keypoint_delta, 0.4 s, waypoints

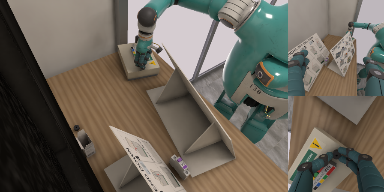R 41 659 713, 0 100 -1, -54 0 -84, 11, tips 0 -15 145, 12 13 146, -12 13 146. L 424 326 158, -71 40 58, 63 0 78, 126, tips 0 75 145, 12 -74 147, -12 -74 147. Base. Camera 739, 5 78 62, 100 -7 0

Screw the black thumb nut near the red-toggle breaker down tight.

R501500498502500476495500525t500518491i500486494m500486494 L500500500 B500500500
